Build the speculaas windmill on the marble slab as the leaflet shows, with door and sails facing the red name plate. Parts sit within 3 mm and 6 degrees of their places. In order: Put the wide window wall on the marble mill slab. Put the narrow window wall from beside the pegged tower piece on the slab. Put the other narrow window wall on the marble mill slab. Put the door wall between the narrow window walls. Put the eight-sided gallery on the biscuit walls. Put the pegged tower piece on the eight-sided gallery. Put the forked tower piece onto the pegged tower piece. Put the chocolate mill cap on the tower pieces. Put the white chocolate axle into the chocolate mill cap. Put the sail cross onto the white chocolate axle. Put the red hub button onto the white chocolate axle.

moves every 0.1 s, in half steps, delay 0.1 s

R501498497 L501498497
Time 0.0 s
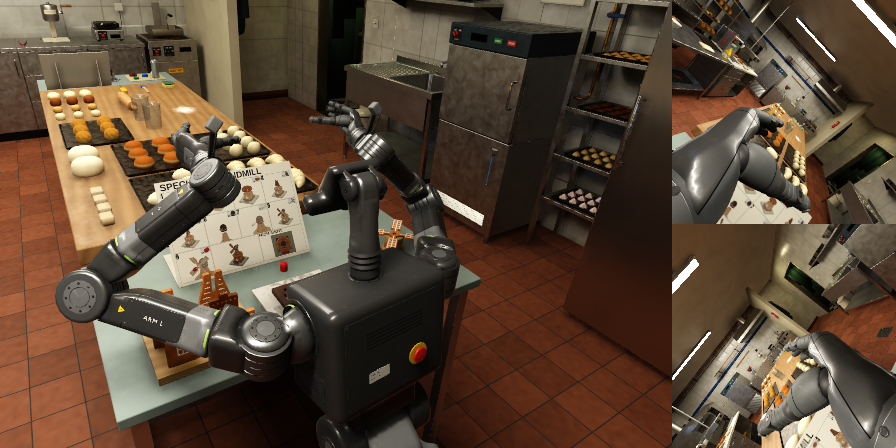C528 R497588560409488539540491591096t515488623i521606624m504606625r487607622l472604602e573650554 L437585497522502598597511478096t515512623i521394624m504394625r487393622l472396602e397638421

R502492496e488504500 L502492496
R504480495e467510499 L504480495e504498523
R505464492501500502500e452508494 L506466494501500502500e509494534
R503452493e446500488 L506454494e513486537
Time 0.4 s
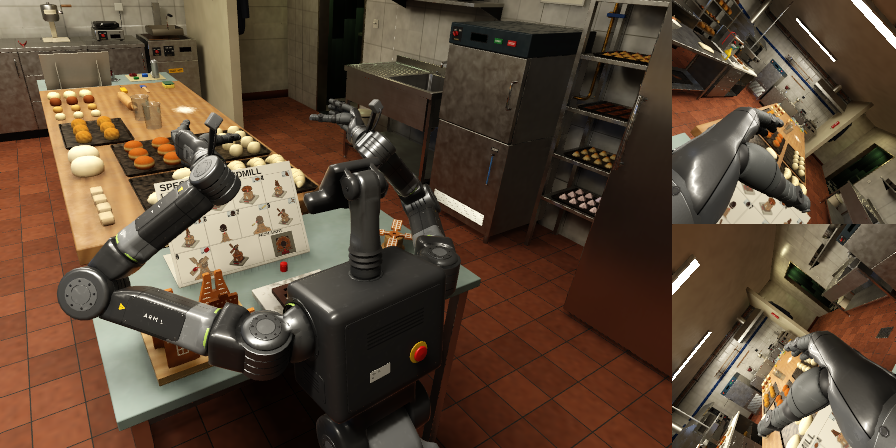C528 R498585559409488539540491591096t515488623i521606624m504606625r487607622l472604602e571651554 L437583496522502598597511478096t515512623i521394624m504394625r487393622l472396602e397637422

R504442495e445488482 L504442495e517472532
R502440496e451482481 L502440496e518468529
R502444499e458478481 L501444497e515470521
R500454500e470480481 L502454499e513472513
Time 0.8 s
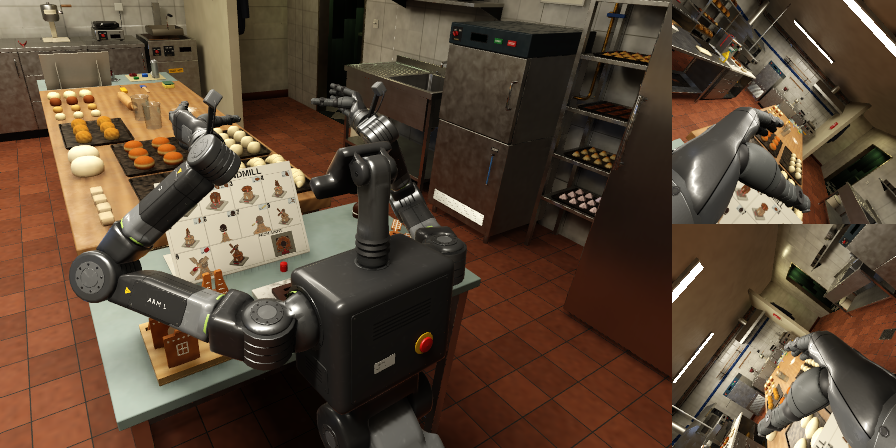C528 R498576558409488539540491591096t515488623i521606624m504606625r487607622l472604602e560648551 L438573496522502598597512478096t515512623i521394624m504394625r487393622l472396602e400632429

R500454500e472478480 L500454500e513472513
R502452499e473476479 L500452500e514470512
R502450499e470472478 L500450500e514468512
R502452499e470474478 L502452499e514468515
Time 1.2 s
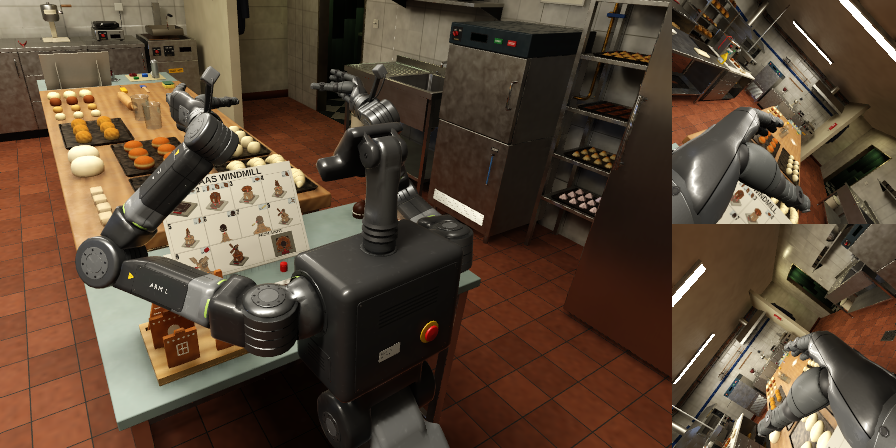C528 R498565559409488539540491591096t515488623i521606624m504606625r487607622l472604602e554644547 L437563496522502598597512478096t515512623i521394624m504394625r487393622l472396602e403626431

R500450500e465472477 L501450502e516468519
R498454501e462474476 L501452502e517470520
R500458500e458478474 L500456500e516474523
R500464500e456482470 L500464500e518482526
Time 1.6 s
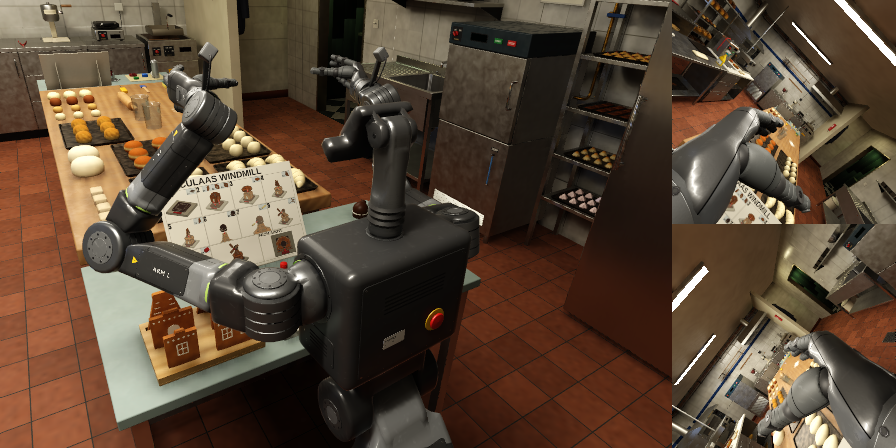C528 R498556559409488539540491591096t515488623i521606624m504606625r487607622l472604602e548638543 L437554496522502598597512478096t515512623i521394624m504394625r487393622l472396602e406620435

R500472500e455490469 L500472500e518490526
R500486500500500500500e456500470 L501486502499500498500e518500526
Re469504479 Le512504521
hold
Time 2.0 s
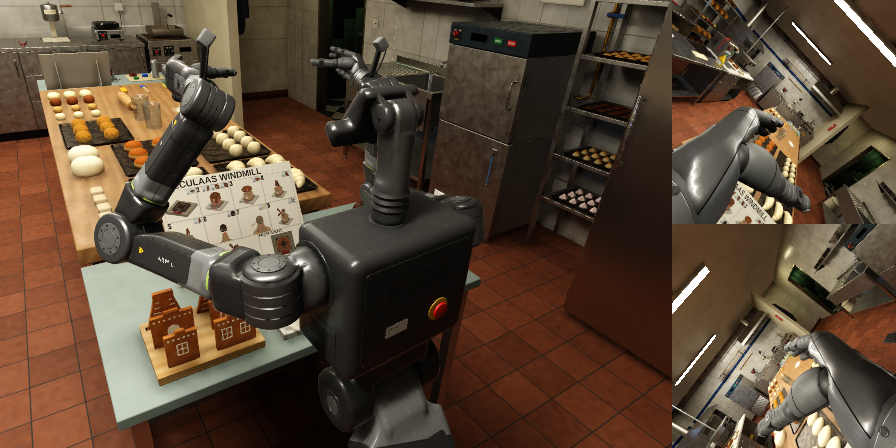C528 R497552560409488539540491591096t515488623i521606624m504606625r487607622l472604602e539636537 L437550497522502598597511478096t515512623i521394624m504394625r487393622l472396602e410618439

hold
L504496495
R503496498500500500500
R503496498 B499499500
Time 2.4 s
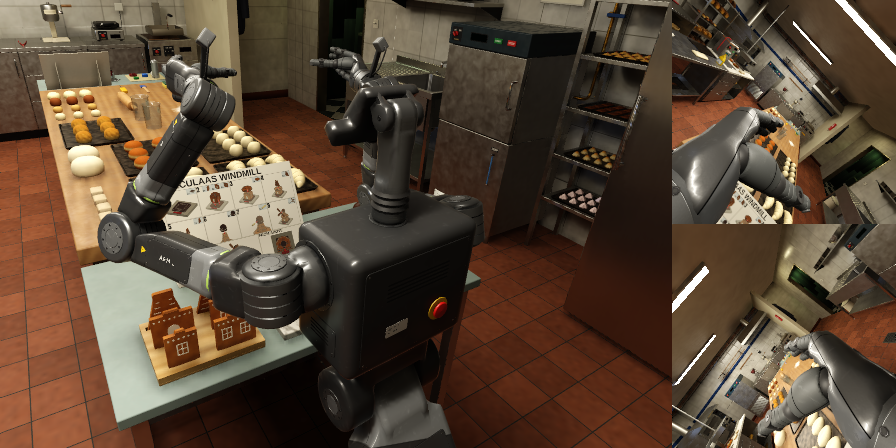C528 R497552560409488539540491591096t515488623i521606624m504606625r487607622l472604602e538637536 L437550497522502598597511478096t515512623i521394624m504394625r487393622l472396602e410618441

B495494499
B488488498
B481481498
L519492496501500502500 B475474497
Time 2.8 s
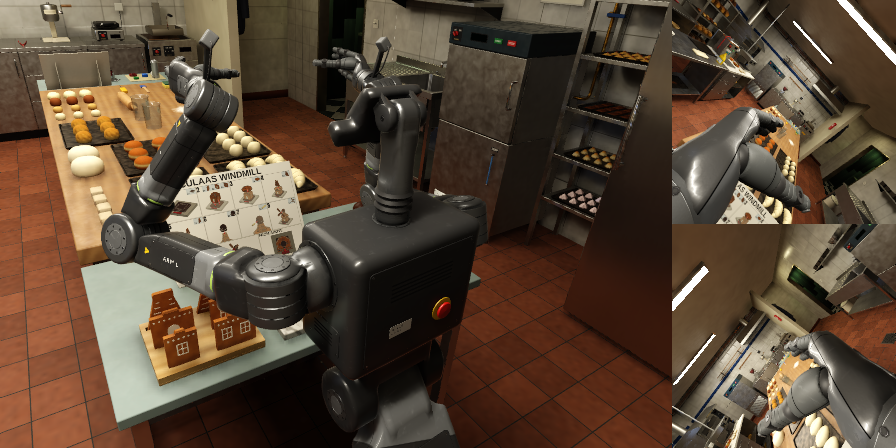C528 R501552559409489539540491591096t515488623i521606624m504606625r487607622l472604602e541637535 L440550497522502598597510478096t515512623i521394624m504394625r487393622l472396602e414618441

B469467496
B463462495
L504498502 B459459495
B456455495
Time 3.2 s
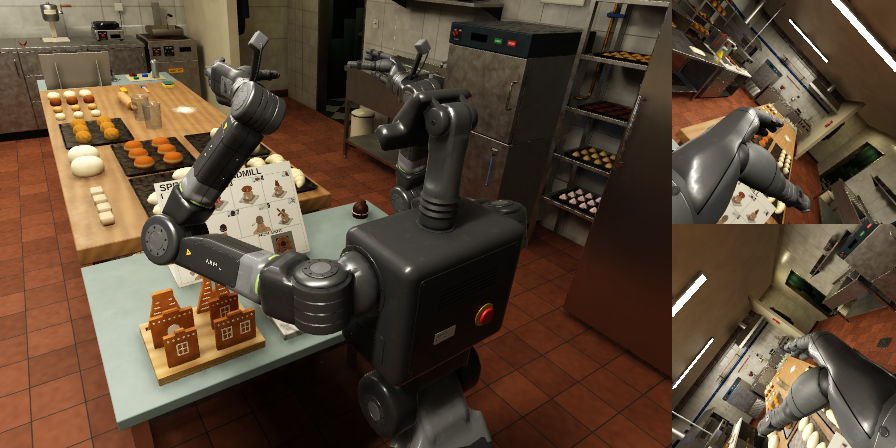C528 R524552556409488540542491591096t515488623i521606624m504606625r487607622l472604602e560637533 L463549494523502597597511477096t515512623i521394624m504394625r487393622l472396602e432618439

B453451494
B452450494
B451449494
B450449494
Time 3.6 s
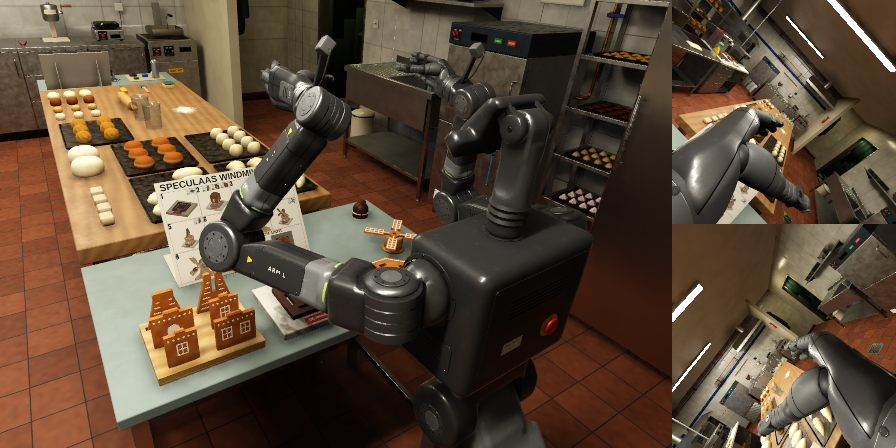C528 R550552552410488542543491590096t515488623i521606624m504606625r487607622l472604602e589637527 L487550491525502597596511475096t515512623i521394624m504394625r487393622l472396602e459618436

B451451494
B454453494
B458457494
B461460495
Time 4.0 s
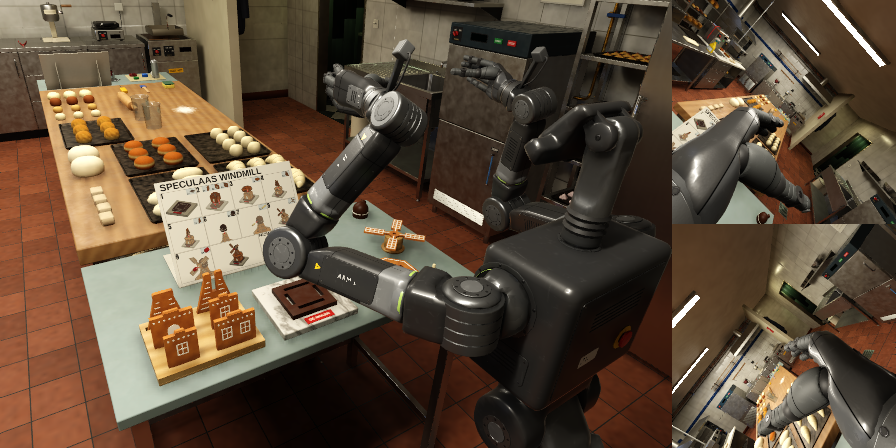C528 R585552546411488543545491589096t515488623i521606624m504606625r487607622l472604602e620637522 L522549487526502596596511473096t515512623i521394624m504394625r487393622l472396602e488618433

B465464496
B471469497
B477476497
B484483498
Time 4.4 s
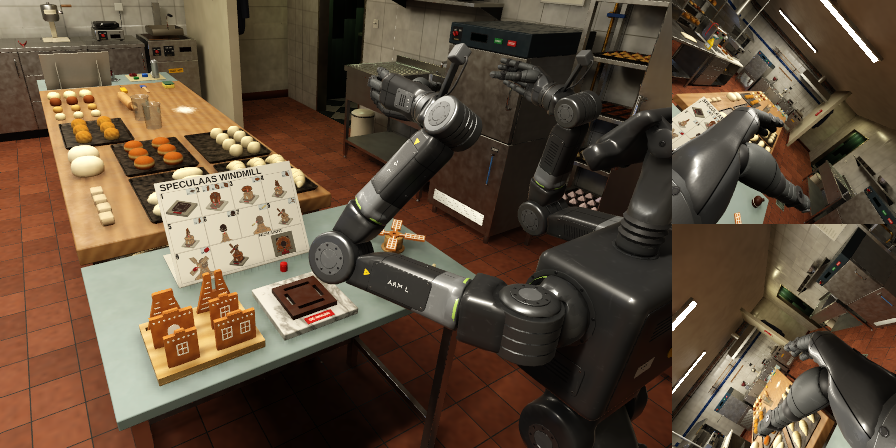C528 R605552543411488544546491589096t515488623i521606624m504606625r487607622l472604602e642637517 L540549484527502596595511472096t515512623i521394624m504394625r487393622l472396602e510618430

B490490498
hold
hold
hold
